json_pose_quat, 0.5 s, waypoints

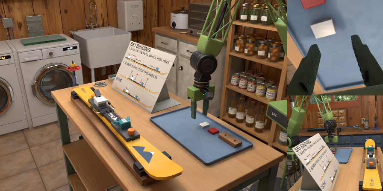R 602 -17 914, 1 0 -100, 96 27 1, 51. Base. Camera 1059 976 1487, -19 -89 -40, -98 22 -2
{"arm": {"position": [0.602, -0.017, 0.914], "rotation": [0.004, 0.603, 0.798, 0.001], "gripper": 0.051}, "base": [0.000, 0.000, 0.000]}

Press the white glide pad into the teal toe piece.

{"arm": {"position": [0.580, -0.003, 0.895], "rotation": [0.001, 0.595, 0.804, 0.000], "gripper": 0.052}}
